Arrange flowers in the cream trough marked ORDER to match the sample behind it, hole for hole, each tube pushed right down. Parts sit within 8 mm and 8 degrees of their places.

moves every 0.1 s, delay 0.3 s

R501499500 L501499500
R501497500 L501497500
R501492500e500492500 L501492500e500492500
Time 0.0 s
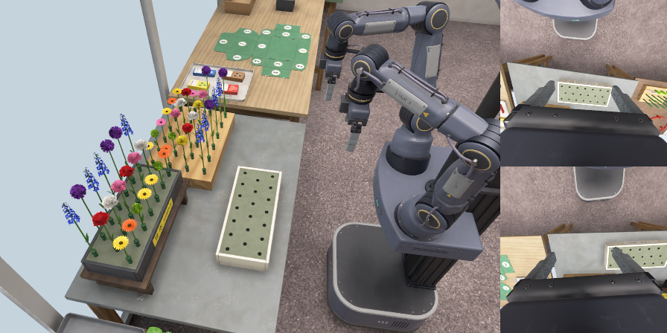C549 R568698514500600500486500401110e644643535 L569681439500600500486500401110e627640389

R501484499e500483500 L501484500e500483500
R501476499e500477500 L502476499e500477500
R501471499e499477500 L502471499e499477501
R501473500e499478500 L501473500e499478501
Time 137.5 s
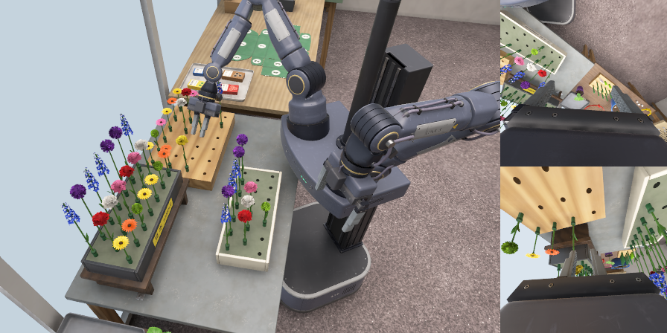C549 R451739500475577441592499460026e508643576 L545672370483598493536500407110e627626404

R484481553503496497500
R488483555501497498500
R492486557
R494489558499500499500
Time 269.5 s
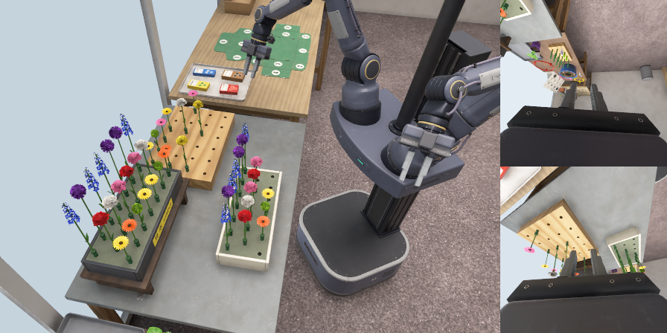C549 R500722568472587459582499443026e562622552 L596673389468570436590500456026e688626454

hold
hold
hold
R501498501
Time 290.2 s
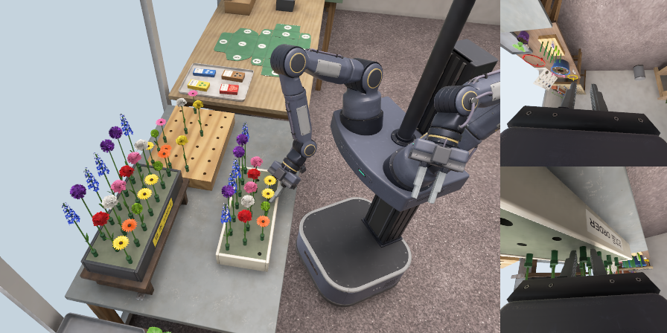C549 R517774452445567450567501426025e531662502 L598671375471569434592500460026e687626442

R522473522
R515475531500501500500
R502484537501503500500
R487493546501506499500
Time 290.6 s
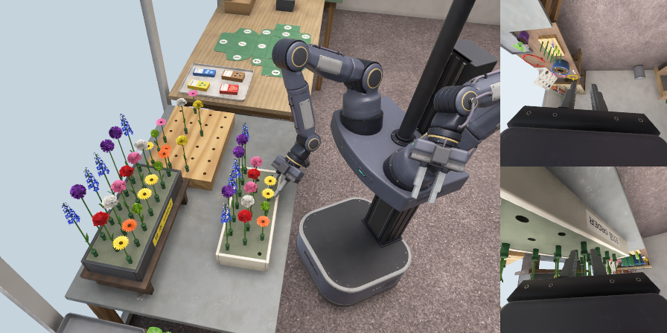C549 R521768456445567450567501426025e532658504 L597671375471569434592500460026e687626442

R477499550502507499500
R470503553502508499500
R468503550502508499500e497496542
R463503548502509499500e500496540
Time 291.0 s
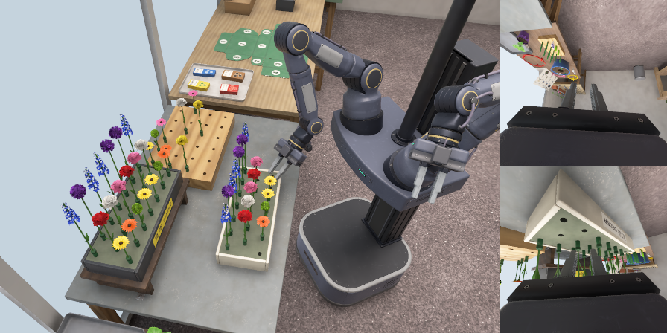C549 R520762472443568454563501423025e533650515 L598671375471569434592500460026e687626442

R458502543502509500500
R454502536501509500500
R449501530500510500500
R445500523499510500500
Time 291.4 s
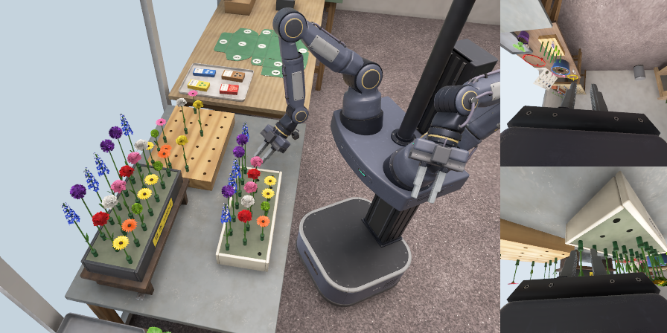C549 R506764492439570463554503416025e532648532 L598671375471569434592500460026e687626442

R444499515499510501500
R442499509499509502500
R443500506499509502500
R442499505499509502500
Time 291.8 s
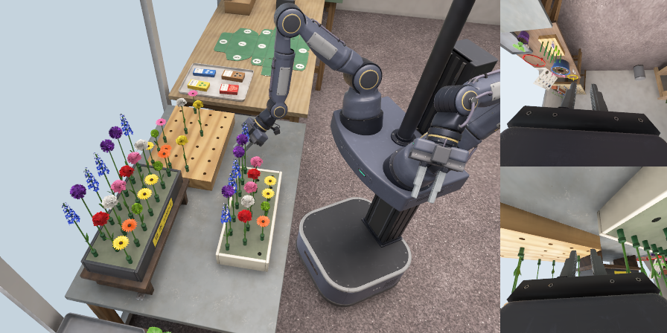C549 R485765504434570472542503409025e533648540 L598671375471569434592500460026e687627442

R441498503499509502500
R441498503499509503500
R442499504499509504500
R441499507499509504500
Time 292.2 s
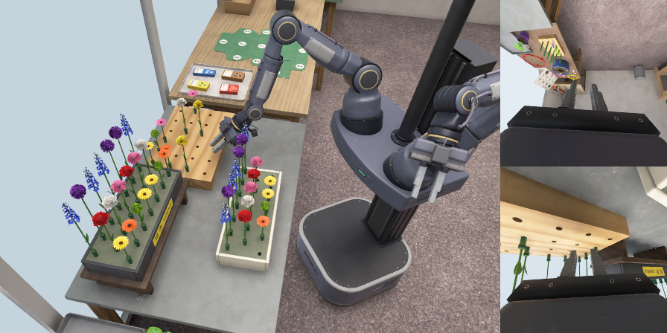C549 R460765507430568479530502405025e529653537 L597671375471569434592500460026e687627442

R443498509498509505500
R447500512498507505500
R451502514498506504500
R465504510499504503500
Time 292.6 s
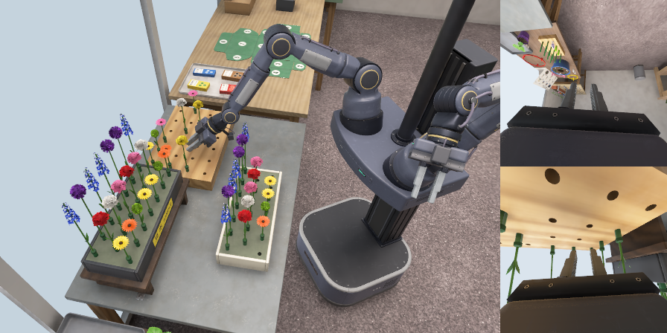C549 R436765509425565487518502402025e525662530 L597671375471569434592500460026e687627442

R479504505
R491503502
hold
hold
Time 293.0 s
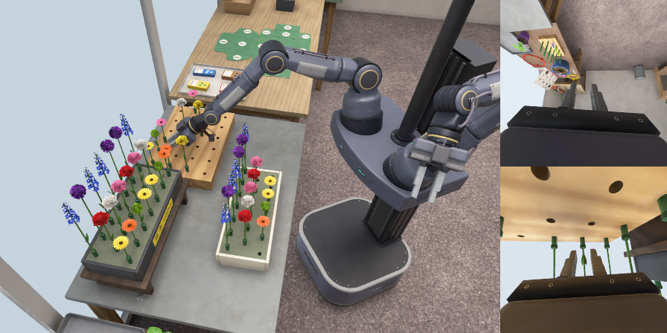C549 R418766513421560492510500401025e520674527 L597671375471569434592500460026e688627442

hold
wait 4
R493505499
R485511498
R479517498
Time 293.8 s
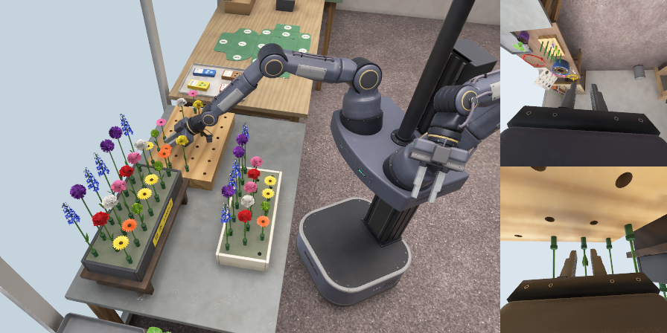C549 R416767514421560492510500401025e520677527 L598671375471569434592500460026e687627442

R478516498500500500490
R485511498
R492506499
R497501500
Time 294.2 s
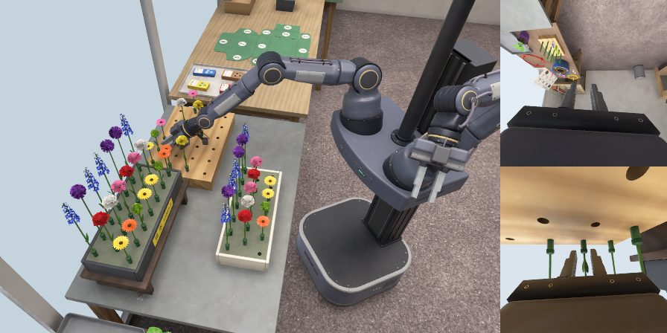C549 R411771513421560492510500401025e518686525 L597671375471569434592500460026e687627442

hold
hold
hold
hold
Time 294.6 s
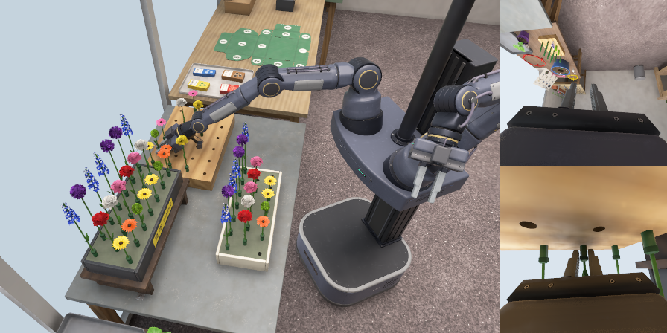C549 R406775513421561492510500401015e518696523 L598671375471569434592500460026e688627442

hold
R501499500500500500497
R501498500
hold
R501499500
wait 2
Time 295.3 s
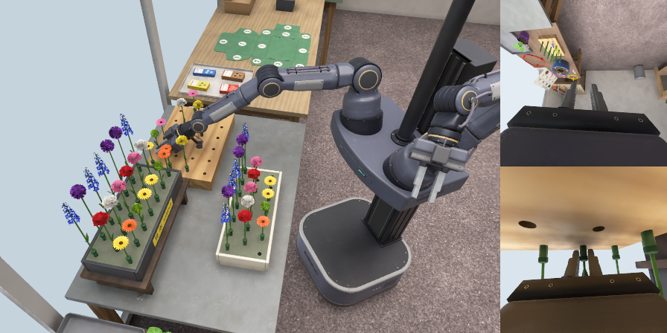C549 R406774512421560492510500401014e518696523 L598671375471569434592500460026e688627442

R501494501
R501486501
R501475500
R501469500
R501468500
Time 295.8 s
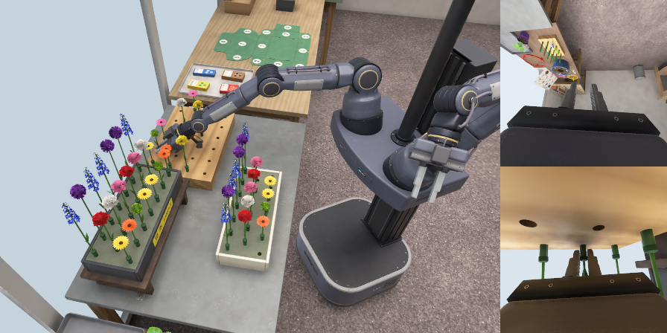C549 R406773513421560492510500401013e518695523 L597671375471569434592500460026e688627442

R501474500
R501485500
hold
hold
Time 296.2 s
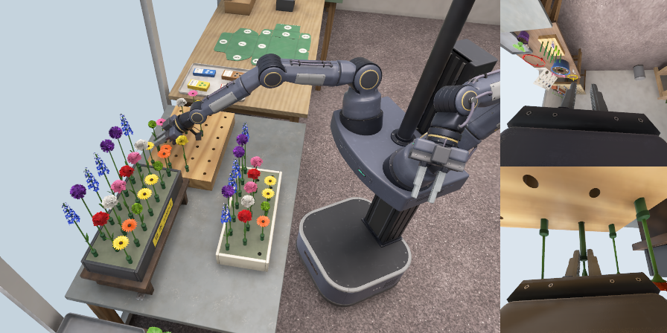C549 R406761512421560492510500401013e519685523 L598671375471569434592500460026e688627442

hold
hold
R503492500
R506485500499499500500
R517476498499497501500
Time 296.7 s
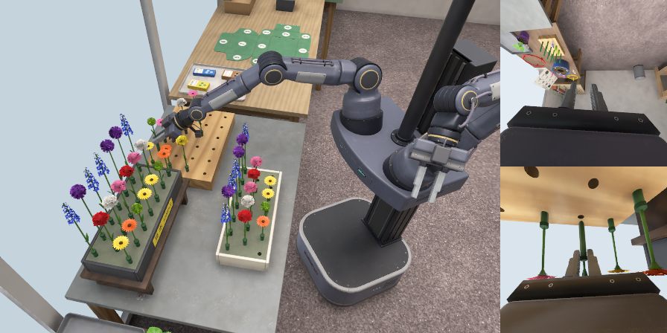C549 R406759512421560492510500401013e519682522 L597671375471569434592500460026e687627442

R530474497500494500500
R543474493500491500500
R550479492500489500500
R556485491500488500500
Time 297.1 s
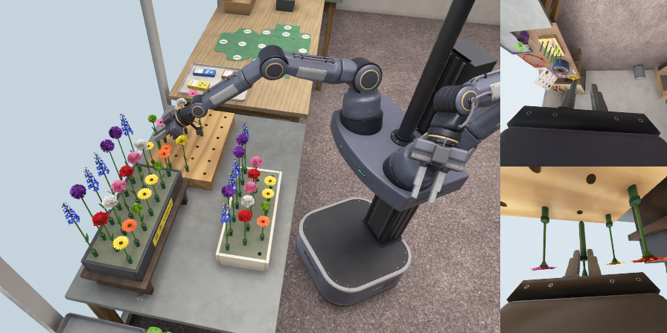C549 R409754512421560490512500401013e520675525 L597671375471569434592500460026e688627442

R557489492500487500500
R559494493500487500500
R558497495500487500500
R558500495500487499500
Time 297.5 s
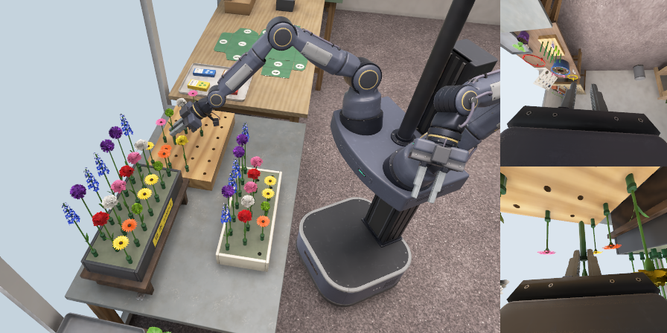C549 R428746509423560480525500403013e527657539 L598671375471569434592500460026e687627442

R559501496500487499500
R559502496500487500500
R559503496500486500500
R559504495499486500500
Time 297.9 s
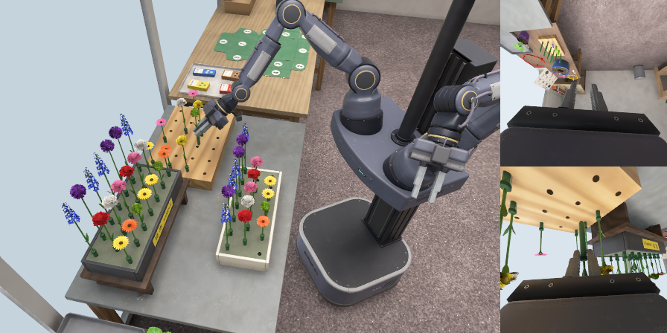C549 R452744506428560466543500410013e536649555 L598671375471569434592500460026e687627442

R559505493499485500500e515506532
R558505489500484500500
R556505485500483500500
R554505479500481499500
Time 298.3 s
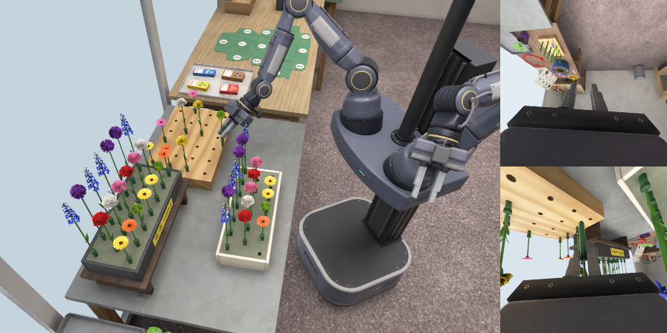C549 R475745504435560453559501419013e543647568 L598671375471569434592500460026e687626442

R550506473500480499500
R542505467500480500500
R537505460500480500500
R529505456500480500500
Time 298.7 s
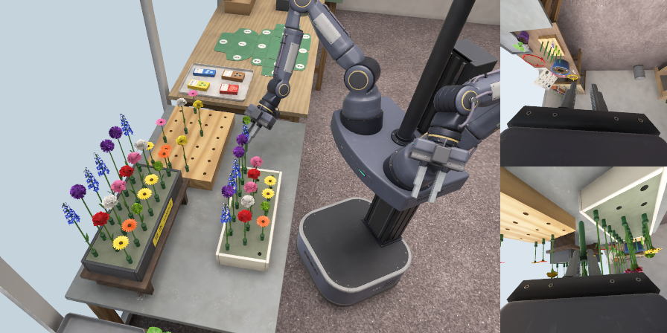C549 R498747498448560439577500436013e547649576 L598671375471569434592500460026e687626442

R525507453500480499500
R520510453500481499500
R516513458500484500500
R510515472500490500500
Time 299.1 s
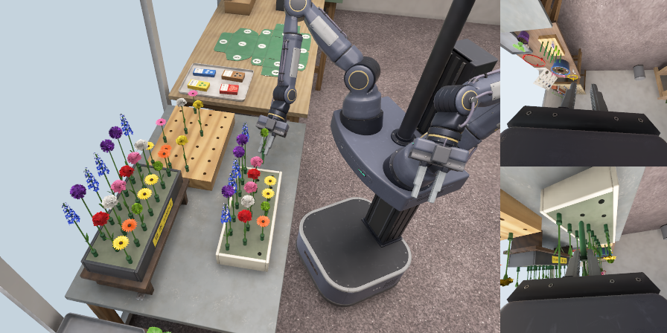C549 R513749482467560427591501459013e542654574 L598671375471569434592500460026e687626442

R506514486500495500500
R502508496
hold
hold
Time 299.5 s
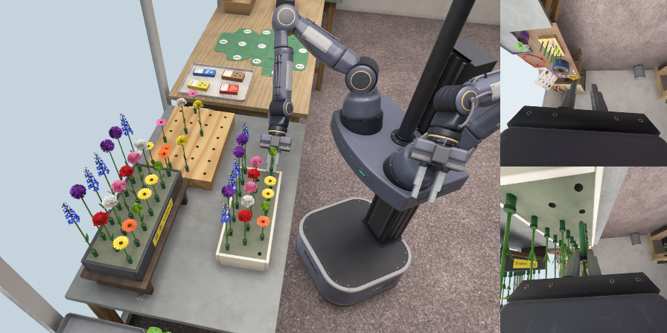C549 R520755466485560422598500481013e532664567 L597671375471569434592500460026e687626442

hold
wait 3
R501502501
R501506501
R501514501
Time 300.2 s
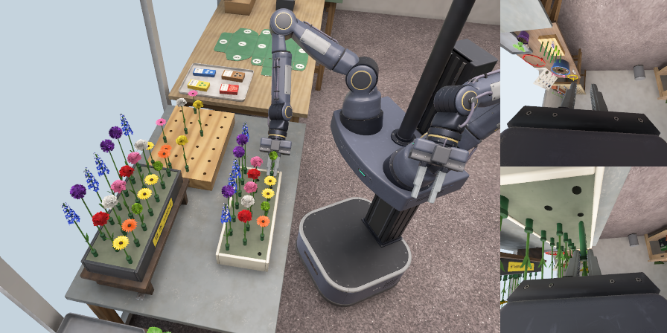C549 R520757464486560421598500482013e530666566 L598671375471569434592500460026e687626442

R501520500
R501525500
R500526500
R501524500
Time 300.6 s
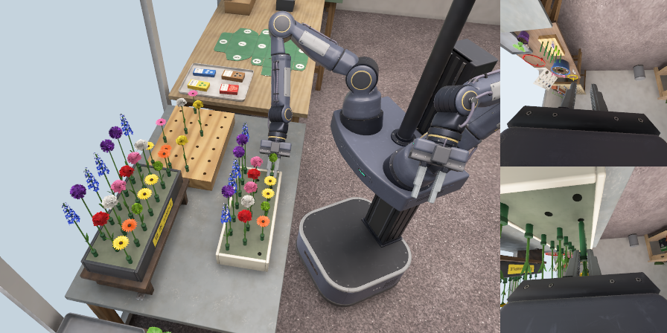C549 R520761465486560421598500482013e529668565 L598671375471569434592500460026e687626442

R501520500
R501512500
R500507501500500500513
hold
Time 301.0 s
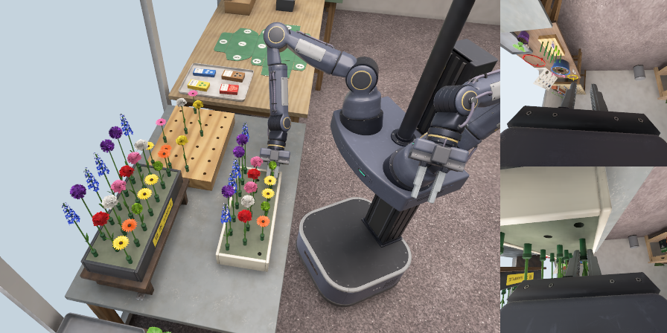C549 R520771465486560421598500482013e526677564 L597671375471569434592500460026e687626442

R501501501
hold
hold
hold
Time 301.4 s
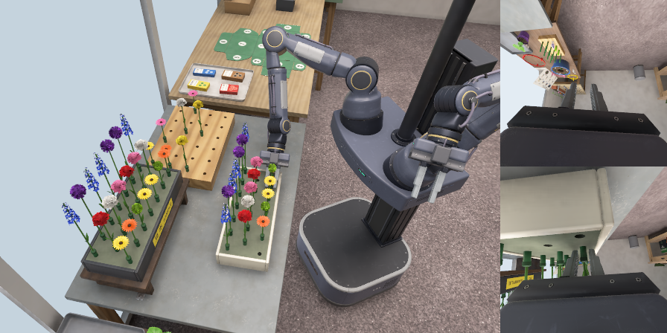C549 R520774465486560421598500482026e525681564 L598671375471569434592500460026e687626442

hold
hold
hold
hold
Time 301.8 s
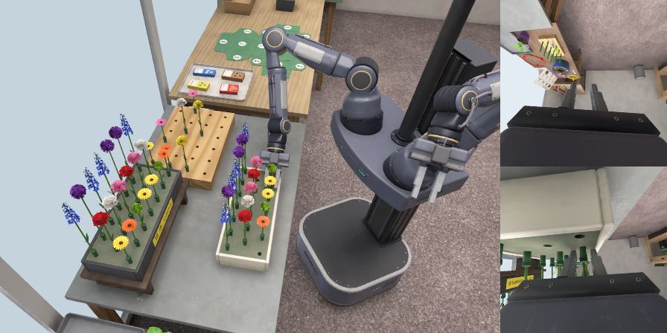C549 R520774465486560421598500482026e525681563 L598671375471569434592500460026e687626442

hold
R502495506
R503489514
R505479527501500501500
R506472536503500502500
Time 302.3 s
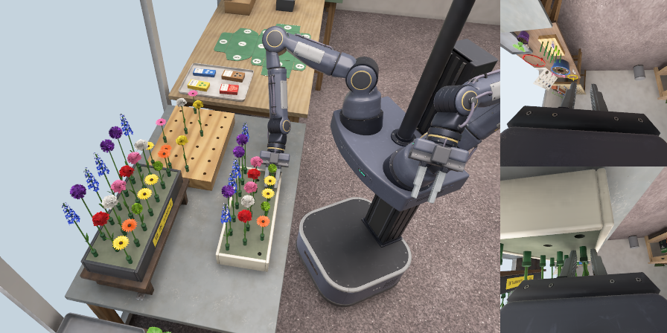C549 R520774465486560421598500482026e525681563 L598671375471569434592500460026e687626442

R505471535509502504500
R500475528515504506500
R495477521520505506500
R491477520523505505500
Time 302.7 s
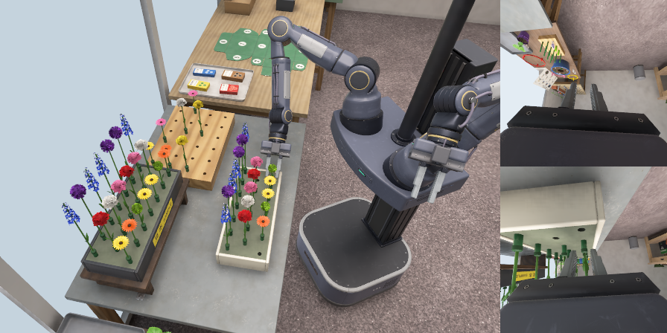C549 R521766474485561423598502482026e532674574 L597671375471569434592500460026e687626442

R489475522524503502500
R486472524524501499500
R485472525520499496500
R485473526516496494500
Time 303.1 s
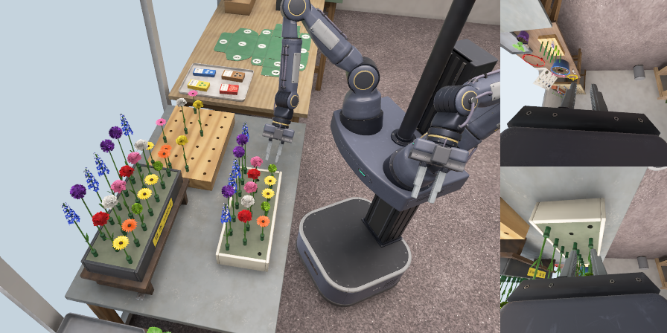C549 R520757485476578442597513478026e541643556 L598671375471569434592500460026e687626442

R485476527509492492500e513498527
R484478527503490491500
R485481525496488492500
R486486522491488493500
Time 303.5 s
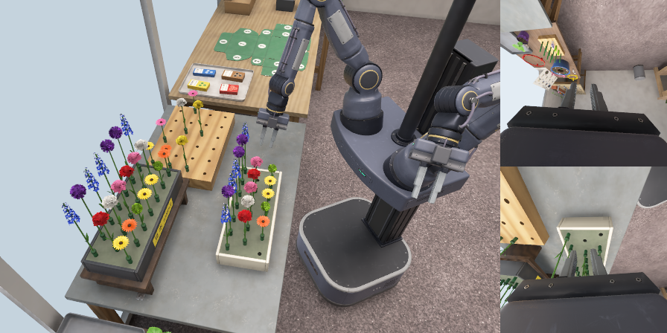C549 R515746495480592466598515484026e554629551 L598671375471569434592500460026e687626442

R487490521485488494500
R487492520481489495500
R487493520477490496500
R488494518476490497500
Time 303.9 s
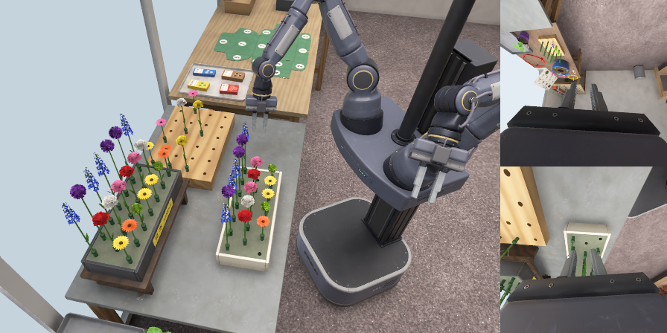C549 R508738505496592461600504499026e556632565 L598671375471569434592500460026e687626442

R491496515480493498500
R494498509486495499500
R498499503
R500500501498499500500
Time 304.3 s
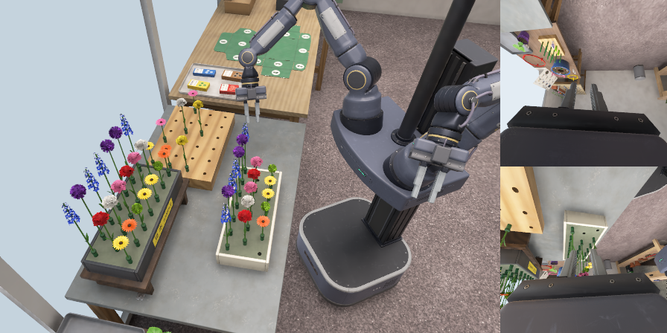C549 R503735513509576436599499514026e554645580 L598671375471569434592500460026e687626442

hold
hold
hold
hold
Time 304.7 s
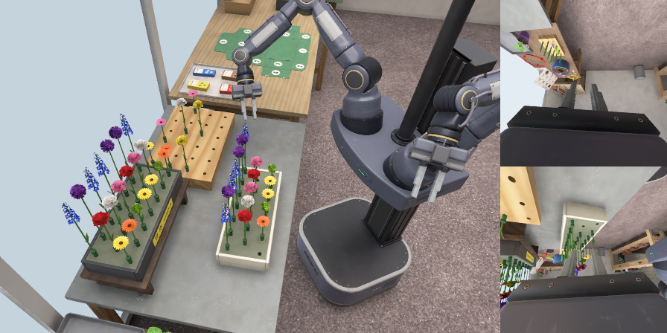C549 R501735516513568427598501518026e553652585 L598671375471569434592500460026e687626442

R501500498
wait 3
B501500500
B507498500
B520495500
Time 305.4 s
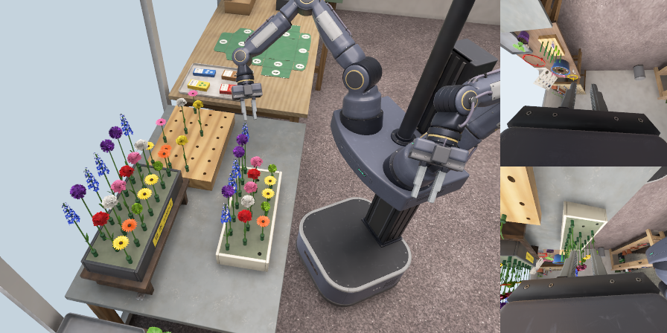C549 R501735516513568428598500518026e553652585 L598671375471569434592500460026e687626442

B534491500
B547488501
R498501499 B557486501
B562485501
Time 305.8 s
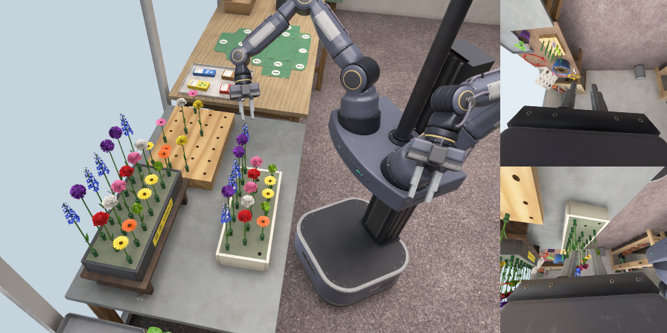C549 R497735515513568427598501518026e550652585 L594671375471569434592500460026e684626442

B562485501
B558486501
B552487500
B540490500
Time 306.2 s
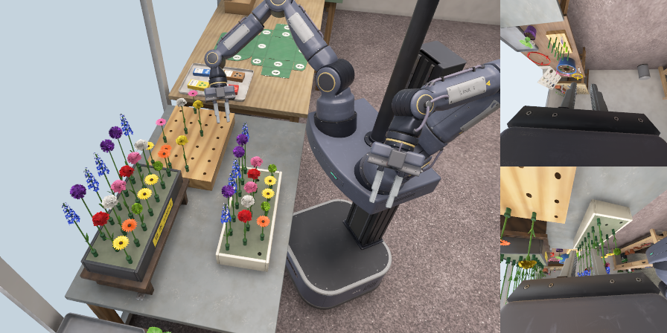C549 R472735511513568428598500518026e527652582 L569671371472569434592500460026e662626439

B526493501
B512497501
hold
hold
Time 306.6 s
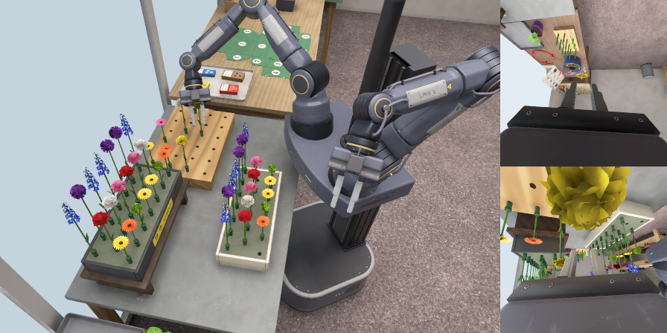C549 R452735508514568428598500519026e505652579 L549671369472569434592499460026e640626436

hold
hold
hold
hold
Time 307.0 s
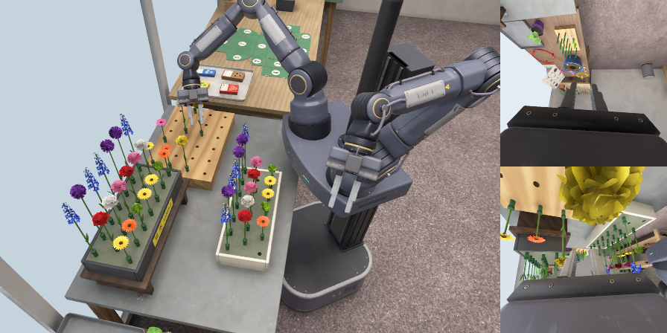C549 R451735508513568428598501519026e503652578 L549671368472569434592500461026e638627436

hold
R498497505
R494494513501499501500
R488490526502498501500
R483487536503497502500
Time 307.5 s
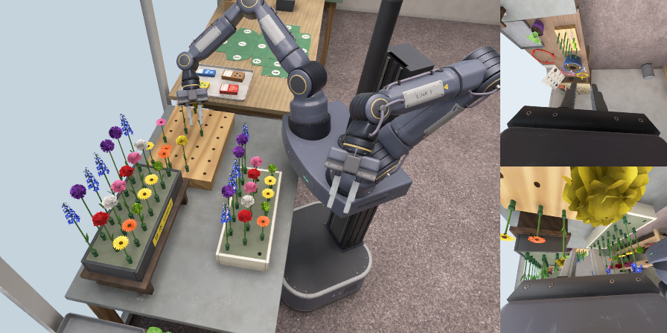C549 R451735508513568428598500519026e502652578 L548671368472569434592500461026e637626436

R479485544503497503500
R478485547503497503500
R477486549503497503500
R477490550503496503500
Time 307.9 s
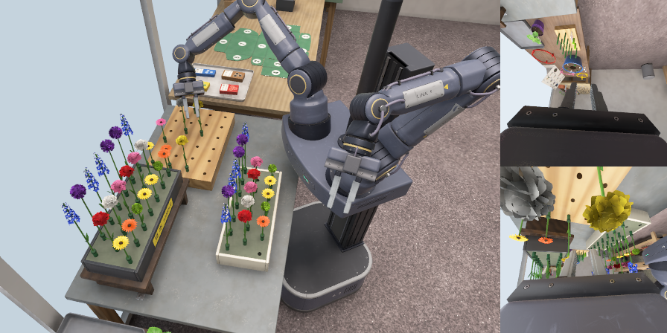C549 R446732518514570430598502521026e503652579 L548671368472569434592500460026e637626436

R478499548503495503500
R479511544503494503500
R483528533502492502500
R486542522502491500500
